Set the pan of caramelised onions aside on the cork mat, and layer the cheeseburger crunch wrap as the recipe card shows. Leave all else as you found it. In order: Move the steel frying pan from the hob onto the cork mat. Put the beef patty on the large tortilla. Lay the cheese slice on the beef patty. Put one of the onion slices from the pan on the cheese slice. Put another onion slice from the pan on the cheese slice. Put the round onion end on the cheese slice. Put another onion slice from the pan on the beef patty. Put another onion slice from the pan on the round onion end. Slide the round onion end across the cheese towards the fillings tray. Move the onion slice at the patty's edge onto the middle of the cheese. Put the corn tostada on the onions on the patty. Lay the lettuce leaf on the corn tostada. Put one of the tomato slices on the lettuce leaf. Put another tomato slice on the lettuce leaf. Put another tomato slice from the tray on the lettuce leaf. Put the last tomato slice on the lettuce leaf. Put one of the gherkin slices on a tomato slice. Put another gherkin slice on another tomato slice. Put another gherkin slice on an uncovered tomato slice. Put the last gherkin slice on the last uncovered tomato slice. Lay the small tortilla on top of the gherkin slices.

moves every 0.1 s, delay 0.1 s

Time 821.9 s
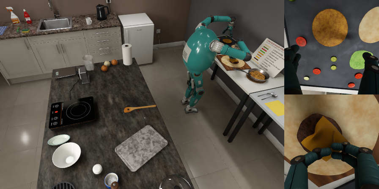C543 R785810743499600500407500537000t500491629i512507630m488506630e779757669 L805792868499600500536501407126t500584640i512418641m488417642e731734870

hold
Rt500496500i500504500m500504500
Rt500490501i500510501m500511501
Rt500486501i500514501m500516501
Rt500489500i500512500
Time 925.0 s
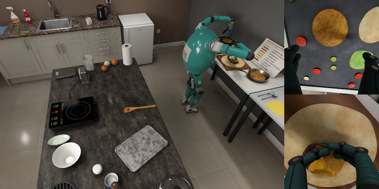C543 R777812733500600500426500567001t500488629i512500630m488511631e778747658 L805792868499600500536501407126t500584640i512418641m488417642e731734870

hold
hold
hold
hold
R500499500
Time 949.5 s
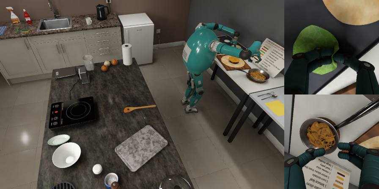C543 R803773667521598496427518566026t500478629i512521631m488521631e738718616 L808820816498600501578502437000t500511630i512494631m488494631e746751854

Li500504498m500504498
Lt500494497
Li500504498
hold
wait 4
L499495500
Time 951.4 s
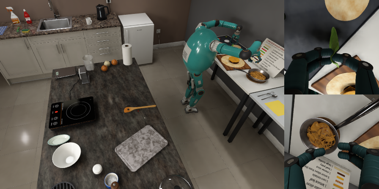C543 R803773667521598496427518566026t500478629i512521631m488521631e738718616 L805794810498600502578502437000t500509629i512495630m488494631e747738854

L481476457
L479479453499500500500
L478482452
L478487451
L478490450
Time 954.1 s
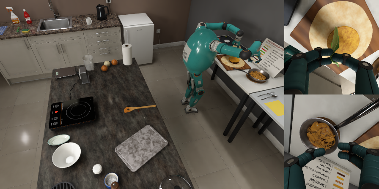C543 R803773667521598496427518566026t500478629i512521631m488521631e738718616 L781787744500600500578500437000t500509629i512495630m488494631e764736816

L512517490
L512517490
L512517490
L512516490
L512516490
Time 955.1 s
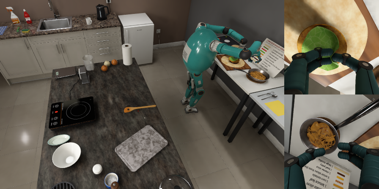C543 R803773667521598496427518566026t500478629i512521631m488521631e738718616 L794805733500600500578500437000t500509629i512495630m488494631e765744802

L502503499
hold
hold
hold
hold
hold
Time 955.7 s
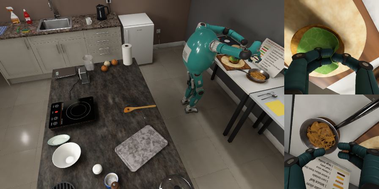C543 R803773667521598496427518566026t500478629i512521631m488521631e738718616 L794805733500600500578500437000t500509629i512495630m488494631e765745801

Lt500496497i500503498m500503498
Lt500505500i500494501m500494500
Lt500518503i500480502m500480501
Lt500524503i500476502m500476502
Lt500520502i500478501m500478501
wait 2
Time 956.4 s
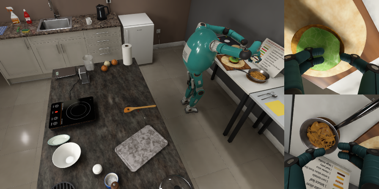C543 R803773667521598496427518566026t500478629i512521631m488521631e738718616 L794805733500600500578500437043t500532632i512471632m488471632e765745801

Lm500498500
Lt500500499
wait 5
L501499499
L504498496
L507495494
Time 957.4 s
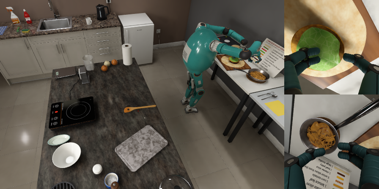C543 R803773667521598496427518566026t500478629i512521631m488521631e738718616 L795805733500600500578500437049t500534631i512467632m488467632e765745801

L507490494
L506483494
L503477495
L501474494
L499476493
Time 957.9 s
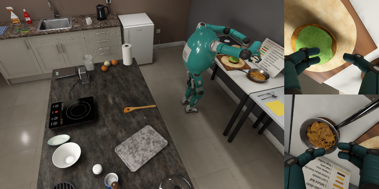C543 R803773667521598496427518566026t500478629i512521631m488521631e738718616 L798796729500600500578500437049t500534631i512467632m488467632e765738796

L498481494
L498491497
L499498499
hold
hold
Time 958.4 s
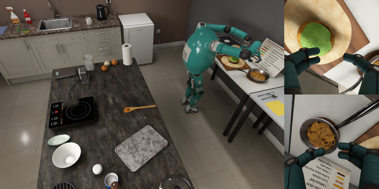C543 R803773667520598496427518566026t500478629i512521631m488521631e738718616 L797790727500600500578500437049t500534631i512467632m488467632e765736794

L500501515500499500500
L500502532500497500500
L500503547500496500500
L499503555500495500500
L498504559500495500500
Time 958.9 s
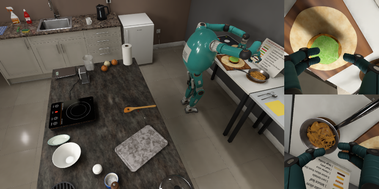C543 R803773667521598496427518566026t500478629i512521631m488521631e738718616 L797791746501600500581499442049t500534631i512467632m488467632e765737813

L498504558500495501500
L499504558500495501500
L499504557500495500500
L499505558501495500500
L499505558501495501500
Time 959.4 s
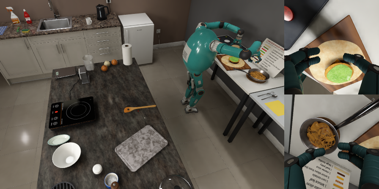C543 R803773667521598496427518566026t500478629i512521631m488521631e738718616 L796793775501600500586499449049t500534631i512467632m488467632e758739837

L498504557500495501500
L498504557500495500500
L499505558500495500500
L499505558500495500500
L499505558501495500500
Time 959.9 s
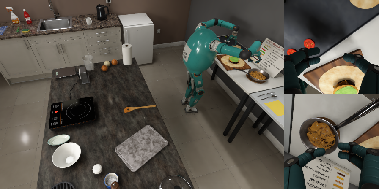C543 R803773667521598496427518566026t500478629i512521631m488521631e738718616 L795796807500600499591500458049t500534631i512467632m488467632e744739859

L499505557501495500500
L498506557500494500500
L498506558500494500500
L499506558500495500500
L499506558500495500500
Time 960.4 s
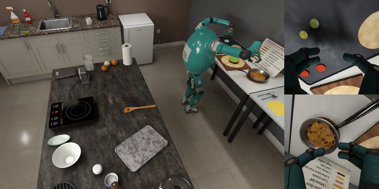C543 R803773667521598496427518566026t500478629i512521631m488521631e738718616 L794799842500600500595500468049t500534631i512467632m488467632e726737873

L499506557501495500500
L499506558501495500500
L498506558500495500500
L498506557500495500500
L499506557501495499500
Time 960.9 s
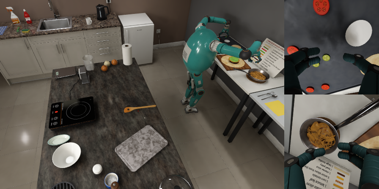C543 R803773667521598496427518566026t500478629i512521631m488521631e738718616 L793803875499600499597500477049t500534631i512467632m488467632e719738877

L499507555501495499500
L499506545501496500500
L499504533501497500500
L500502518
L500500505
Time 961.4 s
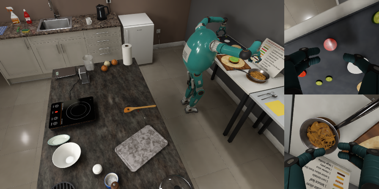C543 R803773667521598496427518566026t500478629i512521631m488521631e738718616 L793805896500600500599500484049t500534631i512467632m488467632e721740876

hold
hold
L500514500
L500527499
L500530499
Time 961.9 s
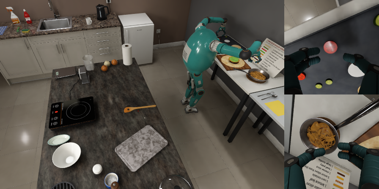C543 R803773667521598496427518566026t500478629i512521631m488521631e738718616 L793809896500600500599500484049t500534631i512467632m488467632e721741876

L500525500
L500518500
L500512500
hold
L500503500
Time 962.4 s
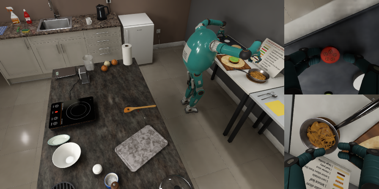C543 R803773667521598496427518566026t500478629i512521631m488521631e738718616 L793819896500600500599500484049t500534631i512467632m488467632e722746875

hold
hold
Lt500492499i500508499m500508499
Lt500488499i500512499m500512499
hold
Lt500500499i500500501m500501500
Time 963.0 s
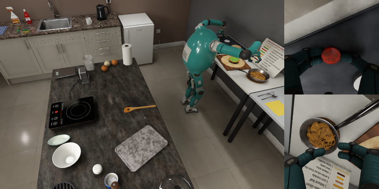C543 R803773667520598496427518566026t500478629i512521631m488521631e738718616 L793820896500600500599500484035t500527630i512474631m488475631e723746875

Lt500499498i500500499m500500499
Lt500498498i500501499
Lt500496499m500501500
hold
hold
L499494500i500502500
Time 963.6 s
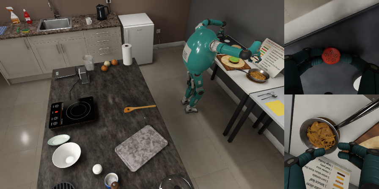C543 R803773667521598496427518566026t500478629i512521631m488521631e738718616 L793820896500600500599500484035t500526629i512474630m488474630e722747875

L500486499t500498499
L501478494
L500476485499499500500m500503499
L501479469500498500500m500502499
L502485454500498500500
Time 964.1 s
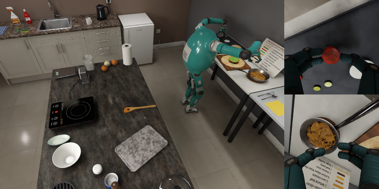C543 R803773667521598496427518566026t500478629i512521631m488521631e738718616 L793810889500600500599500485035t500526629i512474630m488474631e719741877

L502487446500498500500
L501487444500498500500
L501488444499498500500t500498500
L502488444499498500500
L502488444500498500500
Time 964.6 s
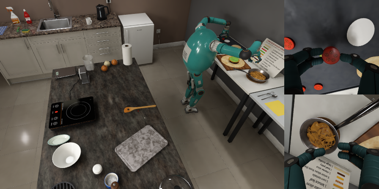C543 R803773667521598496427518566026t500478629i512521631m488521631e738718616 L794803861501600501599499489035t500526629i512474630m488475630e719738877

L502490444500497500500m500502499
L501491443e521498488
L501492442499498501500
L502494443499498501500
L502495443500498500500
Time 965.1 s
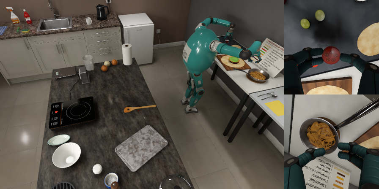C543 R803773667521598496427518566026t500478629i512521631m488521631e738718616 L794798830501600501600499493034t500526630i512474630m488475630e730738871

L502496443500498500500
L502497443
L502499443500498500500
L501499443500497500500
L502500442499497500500
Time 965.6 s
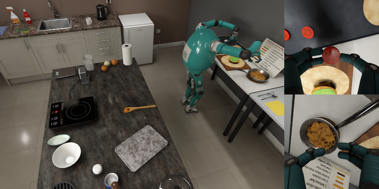C543 R803773667521598496427518566026t500478629i512521631m488521631e738718616 L796796795501600502600499497034t500526630i512474630m488475630e749741853

L502501442499497500500
L501501443500497499500
L501501443500498499500
L502503443500498500500
L502503443500498500500
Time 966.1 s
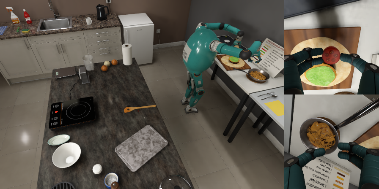C543 R803773667521598496427518566026t500478629i512521631m488521631e738718616 L796797766502600501600498502034t500526630i512474630m488475630e759742834

L502503443500498499500
L501503446500497499500
L501503454
L501503466
L500502482
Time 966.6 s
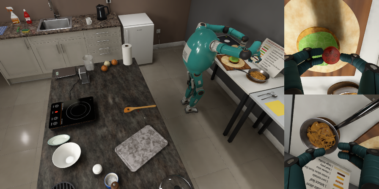C543 R803773667521598496427518566026t500478629i512521631m488521631e738718616 L797798738502600502600498506034t500526630i512474630m488475630e765742806

L500500495
L500500501499499500500
L500500501
L500500500500500500500
L500501500
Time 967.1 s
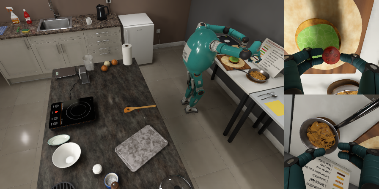C543 R803773667521598496427518566026t500478629i512521631m488521631e738718616 L797799735502600502600498507034t500526630i512474630m488475630e765742802

L500509503
L499517505
L499517504
L500513502
L500507500
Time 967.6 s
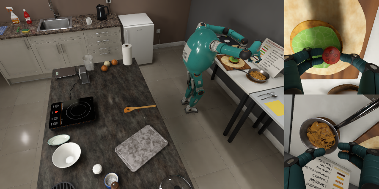C543 R803773667520598496427518566026t500478629i512521631m488521631e738718616 L797805736502600502600498506034t500526630i512474630m488475630e765745803

L500502500
hold
hold
Lm500501500
Lt500499500i500501500
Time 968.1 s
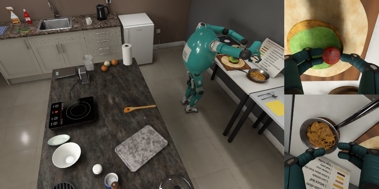C543 R803773667521598496427518566026t500478629i512521631m488521631e738718616 L797806736502600502600498506034t500526630i512474630m488475630e765746803

Lt500501500i500499500m500499500
Lt500502500i500498500m500498500
Lt500504500i500496500m500496500
Lt500505500i500495500m500495500
Lt500506501i500495501m500495501
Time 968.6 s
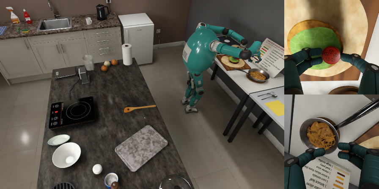C543 R803773667521598496427518566026t500478629i512521631m488521631e738718616 L797806736502600502600498506042t500530630i512471631m488471630e765746803

Lt500504501i500496501
Lm500497501
hold
L500498500
L499487502
L498476507
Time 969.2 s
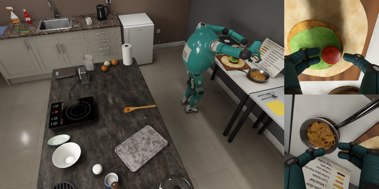C543 R803773667521598496427518566026t500478629i512521631m488521631e738718616 L797805737502600502600498506050t500534631i512467632m488467631e765745804

L493479525
L487489544
L484495554
L484497557
L484498557
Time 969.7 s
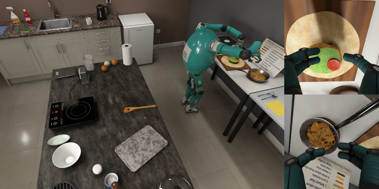C543 R803773667521598496427518566026t500478629i512521631m488521631e738718616 L791797757503600501600497506050t500534631i512467632m488467631e761742828

L484498556500500501500
L484499556
L484500556
L484501557
L484502557500500501500
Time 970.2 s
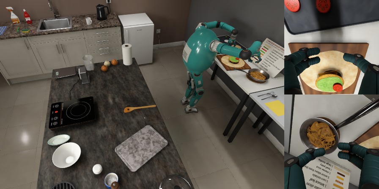C543 R803773667521598496427518566026t500478629i512521631m488521631e738718616 L782797788502600501600498506050t500534631i512467632m488467631e745741857

L483504556
L484504555
L484505556
L484505557
L484506556
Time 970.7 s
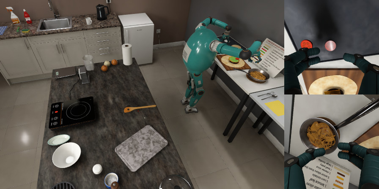C543 R803773667521598496427518566026t500478629i512521631m488521631e738718616 L773799819501600501600499507050t500534631i512467632m488467631e720737877

L484506555500500501500
L484507556
L485507556
L485508556500500500500
L485508554
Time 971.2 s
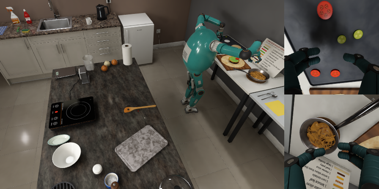C543 R803773667521598496427518566026t500478629i512521631m488521631e738718616 L764803850500600500600500506050t500534631i512467632m488467631e696728884

L487506545
L491504533
L495503518
hold
L500500500
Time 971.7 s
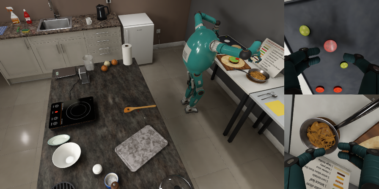C543 R803773667521598496427518566026t500478629i512521631m488521631e738718616 L759805869500600500600500506050t500534631i512467632m488467631e689724884

hold
L500502499
L500514498
L500526498
L500528499
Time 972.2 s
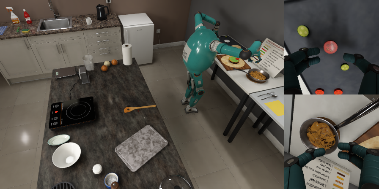C543 R803773667521598496427518566026t500478629i512521631m488521631e738718616 L759811868500600500600500506050t500534631i512467632m488467631e690727884

L500524500e507508500
L500518500
L501511500
L499507500
L500502500m500500501
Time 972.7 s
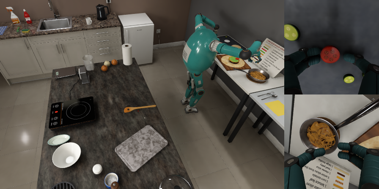C543 R803773667521598496427518566026t500478629i512521631m488521631e738718616 L759819868500600500600500506050t500534631i512467631m488467631e692730885

Li500500501
hold
Lt500496499i500504500m500505500
Lt500488499i500512500m500513500
Li500512499m500512499
Lt500493499i500511499m500511499
Lt500499498i500501499m500500499
Lt500498498i500501499m500501499
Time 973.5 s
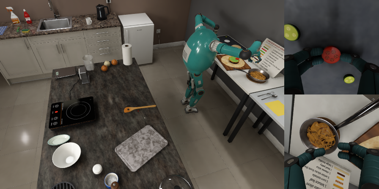C543 R803773667521598496427518566026t500478629i512521631m488521631e738718616 L759819868500600500600500506034t500527631i512475631m488476631e692730885

Lm500500499
Lt500496499
Lt500497499i500502500m500501500
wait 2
L500492500
L500484499
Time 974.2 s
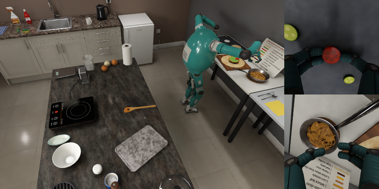C543 R803773667521598496427518566026t500478629i512521631m488521631e738718616 L759819868500600500600500506034t500526629i512474631m488475630e692730885

L502478493
L504476483
L508478466
L511483452
L513484445
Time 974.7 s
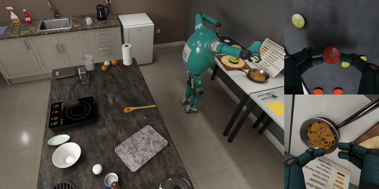C543 R803773667521598496427518566026t500478629i512521631m488521631e738718616 L761809860500600500600500507034t500526629i512474631m488475631e693728884

L513484444
L513484443
L513486443e544511486
L513488442e547510481
L513491443500500500500e548511476
